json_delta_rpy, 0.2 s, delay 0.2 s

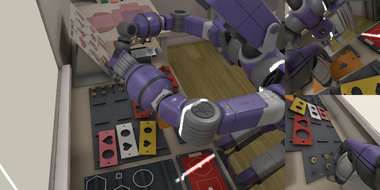R 553 -297 32, 0 0 -100, 71 71 0, 9, tips 17 30 106, 18 64 108, 6 43 74, -10 40 66. L 439 -1 77, 0 0 -100, 100 -1 0, 37, tips 15 -10 125, 15 -80 126, 6 -44 69, -10 -41 61. Base. Camera 612 669 717, -12 -77 -63, -98 21 -7

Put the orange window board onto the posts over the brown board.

{"right": {"position": {"x": 11.9, "y": -0.2, "z": -0.2}}, "left": {"grip": 0.23}, "base": {"forward": -12.6, "left": 0.0, "turn_left": 0.0}}
